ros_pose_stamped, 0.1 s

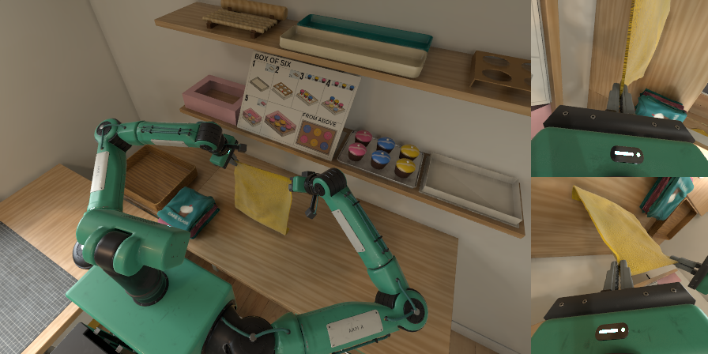R 564 -131 366, 28 61 -74, -59 72 37, 5. L 569 117 371, 44 -8 -89, -90 -3 -44, 3. Base. Camera -5 -329 1091, 58 32 -75, 48 -88 0
right_pose: {position: {x: 0.5645, y: -0.1315, z: 0.3661}, orientation: {x: -0.260, y: 0.896, z: 0.273, w: 0.235}}
right_gripper: {position: 0.0053}
left_pose: {position: {x: 0.5688, y: 0.1170, z: 0.3706}, orientation: {x: -0.694, y: 0.683, z: -0.189, w: 0.129}}
left_gripper: {position: 0.0032}
base: {forward: 0.0000, left: 0.0000, turn_left: 0.000}

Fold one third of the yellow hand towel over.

right_pose: {position: {x: 0.5474, y: -0.1315, z: 0.3508}, orientation: {x: -0.262, y: 0.898, z: 0.275, w: 0.220}}
right_gripper: {position: 0.0068}
left_pose: {position: {x: 0.5515, y: 0.1180, z: 0.3551}, orientation: {x: -0.697, y: 0.685, z: -0.176, w: 0.117}}
left_gripper: {position: 0.0029}
